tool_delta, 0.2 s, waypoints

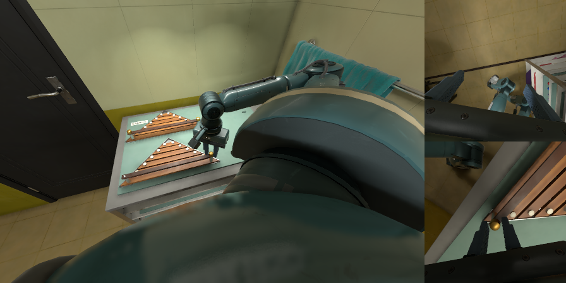R -4 431 327, 0 100 0, -94 0 35, 25. L -486 265 -246, -1 100 0, 13 0 99, 110. Base. Head -51 48. Camera 503, 0 75 67, 100 0 0

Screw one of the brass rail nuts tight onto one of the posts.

R500500500500500452500 L500500500 B500500500
